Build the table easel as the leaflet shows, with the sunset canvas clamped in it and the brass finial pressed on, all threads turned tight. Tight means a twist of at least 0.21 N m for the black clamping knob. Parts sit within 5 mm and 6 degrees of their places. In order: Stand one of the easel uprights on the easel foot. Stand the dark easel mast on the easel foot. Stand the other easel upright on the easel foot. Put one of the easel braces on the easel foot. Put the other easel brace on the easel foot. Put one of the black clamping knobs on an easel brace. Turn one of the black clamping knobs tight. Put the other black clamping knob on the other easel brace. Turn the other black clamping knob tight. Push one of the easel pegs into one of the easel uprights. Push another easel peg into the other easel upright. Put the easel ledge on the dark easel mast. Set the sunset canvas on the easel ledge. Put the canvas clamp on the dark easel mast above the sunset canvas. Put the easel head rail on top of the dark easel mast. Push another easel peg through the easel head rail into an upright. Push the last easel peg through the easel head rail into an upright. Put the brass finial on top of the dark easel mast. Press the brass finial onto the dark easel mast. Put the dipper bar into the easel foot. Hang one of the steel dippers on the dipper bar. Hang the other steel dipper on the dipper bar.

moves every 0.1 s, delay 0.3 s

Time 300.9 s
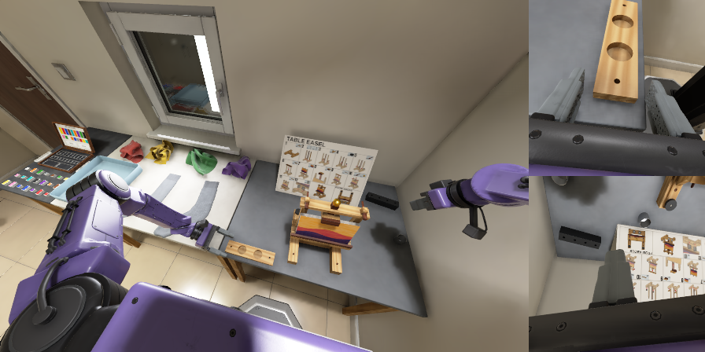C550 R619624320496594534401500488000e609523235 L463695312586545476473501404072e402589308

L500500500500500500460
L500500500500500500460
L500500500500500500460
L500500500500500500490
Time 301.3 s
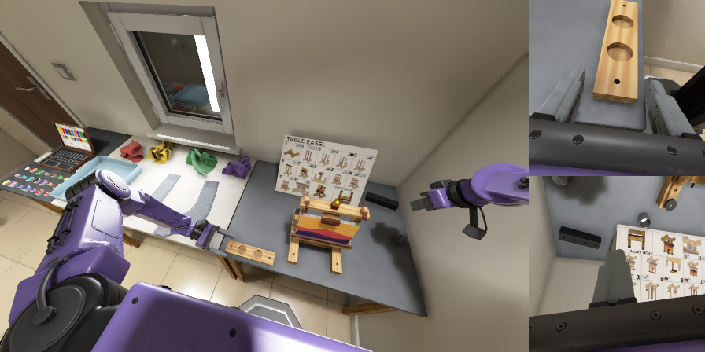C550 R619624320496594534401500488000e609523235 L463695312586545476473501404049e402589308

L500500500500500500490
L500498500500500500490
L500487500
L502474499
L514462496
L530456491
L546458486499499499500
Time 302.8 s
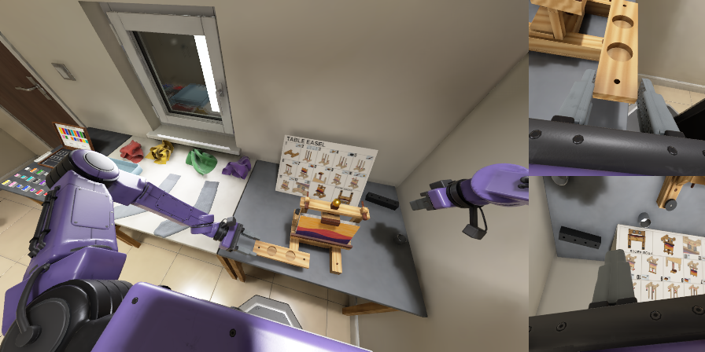C550 R619624320496594534401500488000e609523235 L500671302587545479476500403049e406579312

L545517504
L529513515500498500500
L515509519
L505505515
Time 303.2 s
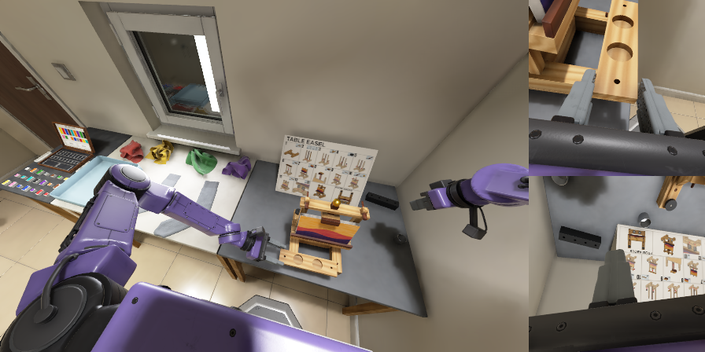C550 R619624320496594534401500488000e609523235 L522677297587545480477500403049e417593315

L501502508500500499500
hold
hold
hold
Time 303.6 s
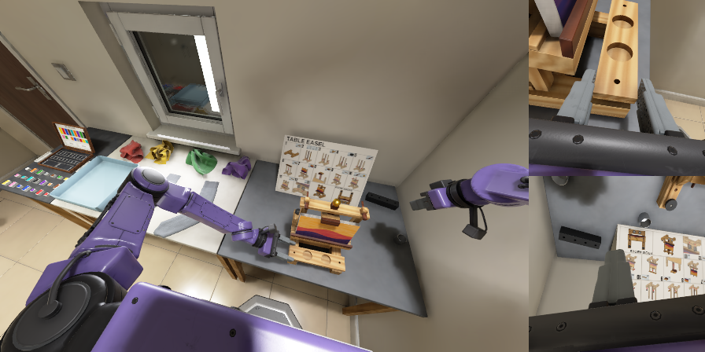C550 R619624320496594534401500488000e609523235 L528680302587545481479500402049e423594316

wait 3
L499500499
L499501498
L500502498501500499500
L500503499
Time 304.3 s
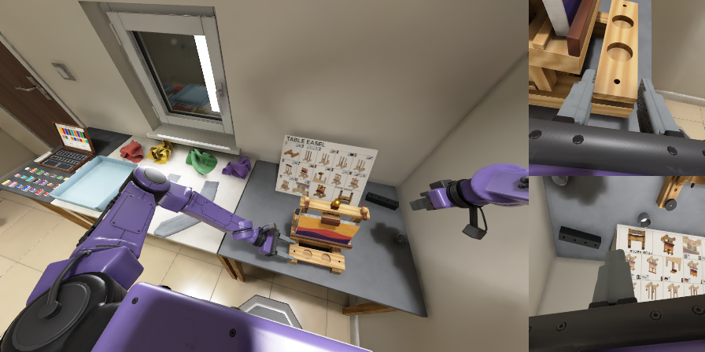C550 R619624320496594534401500488000e609523235 L528680303587545481479500402049e423594316

L500504500
L500505500500500500500
L500506500
L500506500
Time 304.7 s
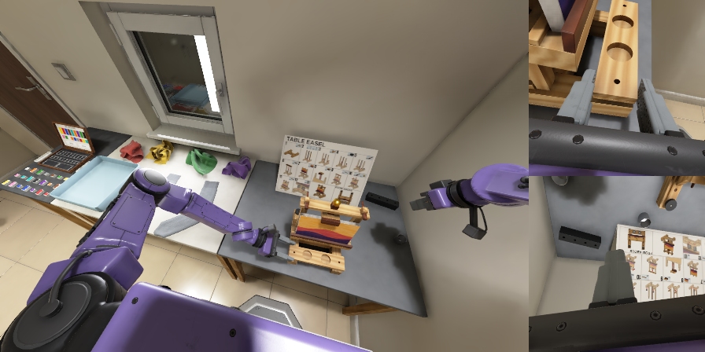C550 R619624320496594534401500488000e609523235 L528681303588545481479501402049e422595316

L500506500
L500506500
L500504500
hold
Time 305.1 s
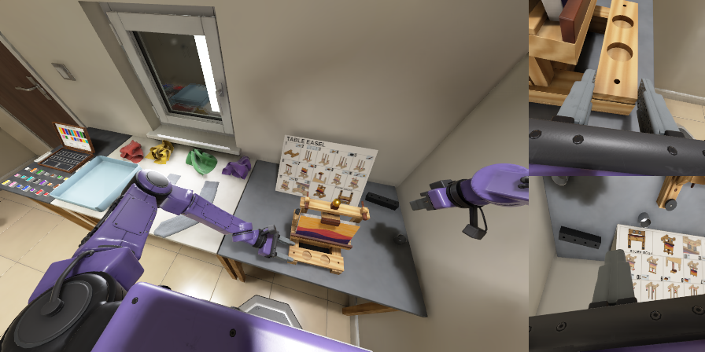C550 R619624320496594534401500488000e609523235 L528684303587545481479501402049e423597315

hold
L500500500
hold
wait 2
R499512505503505502540 L500500500500500500510
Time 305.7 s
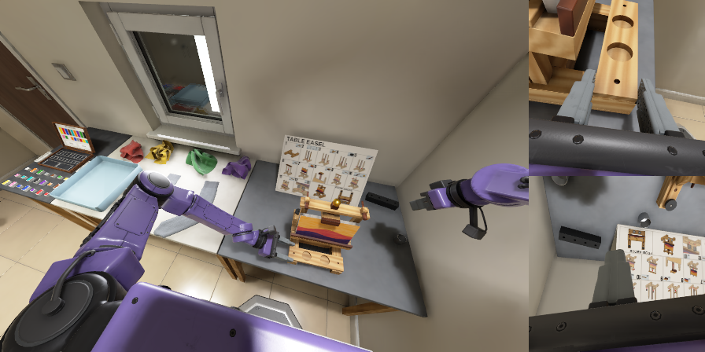C550 R619624320496594534401500488000e609523235 L528685302587545481479501402049e424597315

R498526511506510503540 L498499500500500500509
R500544515510517504540 L487495503
R503555516513521504526 L472490507
R509563510515525502500 L454489511
R514564502516528500500 L440491513
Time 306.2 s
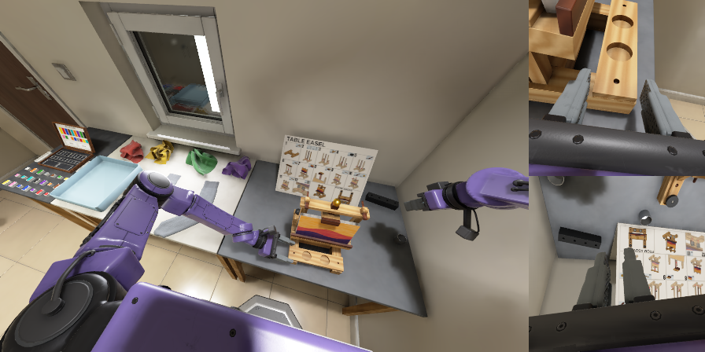C550 R618630323497592538400498496043e609526241 L527684303587545481479501402058e423596316

R520562491515529497500 L432495515
R524559480515529494500 L429498516
R527553469514528490500 L428500517
R529546461513526488500 L428500517
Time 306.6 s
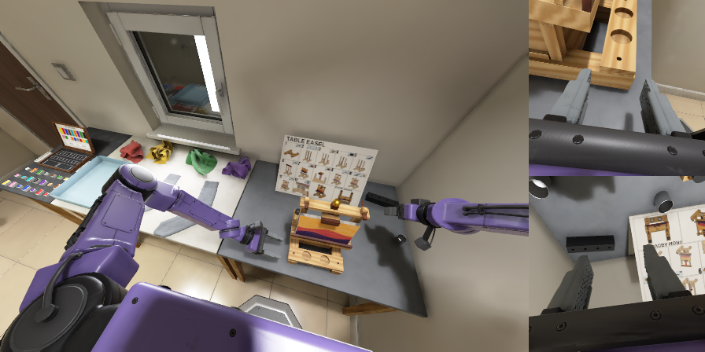C550 R622653326510584554404494527060e607535259 L510681307587545482479501402058e411587313

R528537459510522487500 L428500516
R525529464508518489500 L428500516
R520522481505511492500 L432500515
R516517498 L438501514
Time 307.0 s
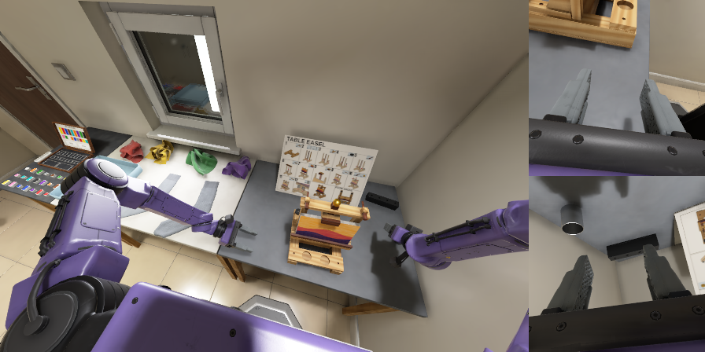C550 R633674313541570558420497560060e603552274 L480680314587545482479501402058e400579308

R510511505 L449501512
R505505504500501500500 L461501510
L477500505
L490500502
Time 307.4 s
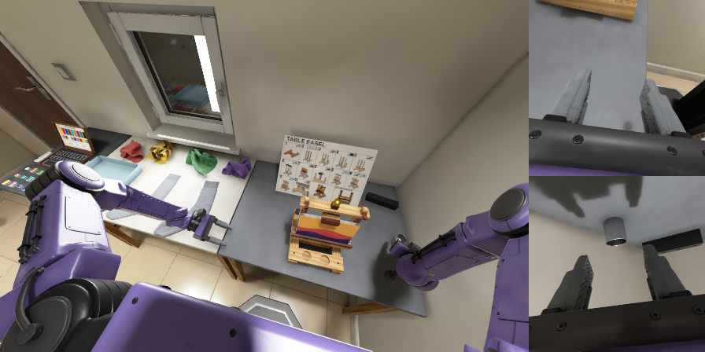C550 R639681309551564557426500567060e603562277 L459680318587545481479501402058e393578303

hold
hold
R500500500
R500501501 L500500500
